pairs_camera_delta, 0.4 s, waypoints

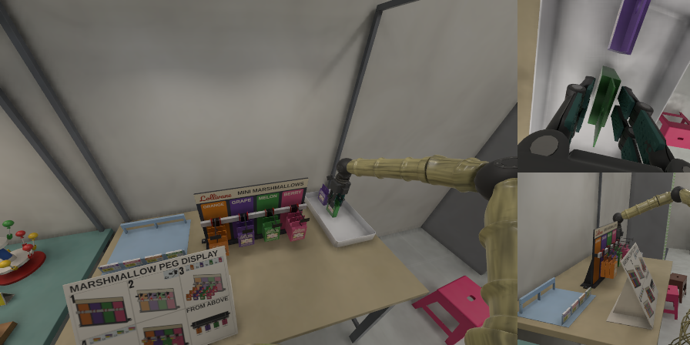R 425 165 966, 0 84 55, 97 -12 19, 36. Base. Camera 759, 0 -84 -55

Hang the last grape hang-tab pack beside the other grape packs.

position x=-1 y=-49 z=-27 grip=+1 | base forward=+0 left=+0 turn_left=+0.0
